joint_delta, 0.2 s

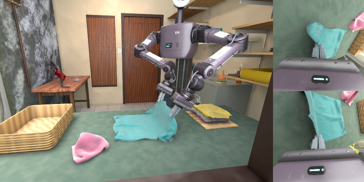R joints 67 -6 -113 84 -66 -60 -51, 429 91 121, 63 1 -78, 61 -63 48, 2. L joints 65 55 -94 76 -36 8 -19, 578 274 122, 32 -39 -86, 69 -53 49, 3. Torso joints 887. Base. Camera 1224 608 453, -71 -66 -27, -68 73 0

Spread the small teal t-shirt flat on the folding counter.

R480480476478546508484498 L492505476493510503492502 B500500500
